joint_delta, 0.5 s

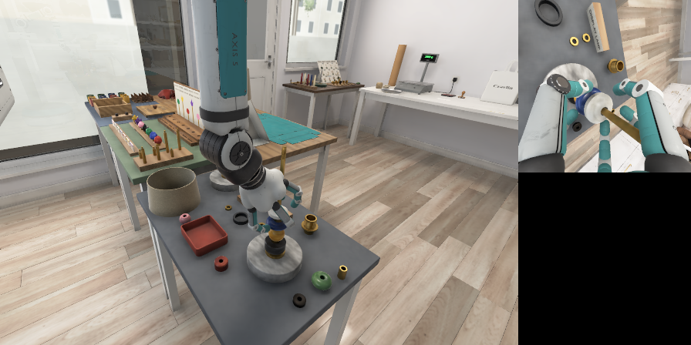R joints -7 57 122 0 -36 72, 571 62 171, 60 7 -80, 36 -92 19, 61, tips 0 -41 146, 32 -10 147, 20 28 147, -23 33 147, -52 -17 146. Torso joints 850. Base. Camera 241 -292 528, 53 71 -48, 81 -58 4

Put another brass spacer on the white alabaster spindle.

R501419612499470500499t500501501i499501500m500500500r500500500l500500500
